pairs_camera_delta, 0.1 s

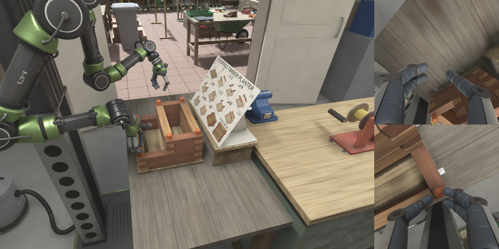R -207 99 997, 14 82 56, -14 57 -81, 18, tips 0 -16 143, 12 20 146, -12 19 145. L -161 -226 1392, -1 81 58, 86 30 -42, 35, tips 0 27 145, 12 -25 146, -12 -26 146. Base. Camera 1626, 1 -81 -59

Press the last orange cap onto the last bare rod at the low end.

R: position x=-8 y=-48 z=-1 rotation rx=+0.5 ry=-3.4 rz=+2.6 grip=+16 thumb thumb_x=+0 thumb_y=-10 thumb_z=+2 index index_x=+0 index_y=+5 index_z=+1 middle middle_x=+0 middle_y=+6 middle_z=+1 | L: position x=+0 y=+0 z=+0 thumb thumb_x=+0 thumb_y=+0 thumb_z=+0 index index_x=+0 index_y=+0 index_z=+0 middle middle_x=+0 middle_y=+0 middle_z=+0 | base forward=+0 left=+0 turn_left=+0.0
